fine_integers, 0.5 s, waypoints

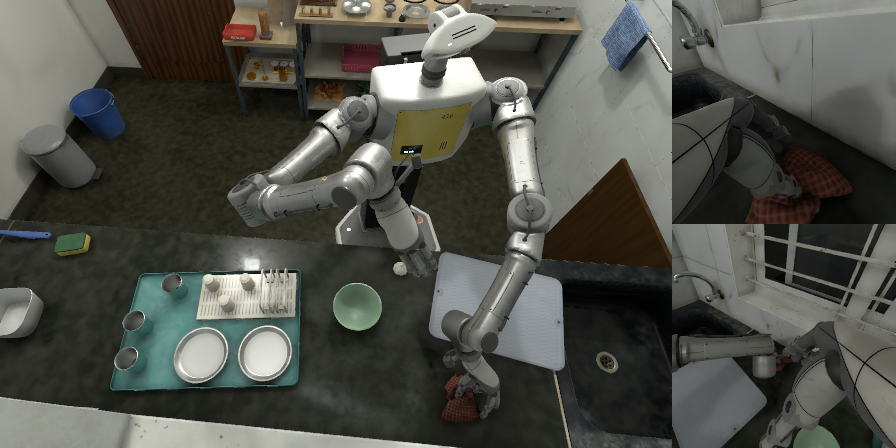R 538 -155 416, -9 47 -88, 100 6 -7, 104, tips 9 -10 133, 25 112 135, 7 113 135, -11 113 131. L 849 -28 36, 41 -25 -87, -64 -77 -8, 52, tips 13 -19 137, 27 -90 139, 7 -84 140, -11 -36 97. Base. Camera 888 -395 1137, -51 7 -86, 15 99 -1
53842,-15505,41637,-18743,-19565,-3942,10370,876,-1001,13306,2488,11228,13491,650,11270,13533,-1136,11311,13134,84863,-2843,3557,27645,-10306,7487,5236,1309,-1885,13701,2709,-9038,13932,729,-8444,13969,-1084,-3568,9709,0,0,0

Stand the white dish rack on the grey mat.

53835,-15493,41641,-18748,-19567,-3928,10370,877,-993,13308,2491,11221,13493,655,11266,13535,-1140,11305,13136,84847,-2841,3515,27643,-10306,7478,10370,903,984,13338,2596,-11226,13531,685,-11270,13537,-1110,-4323,7233,-5,3,4
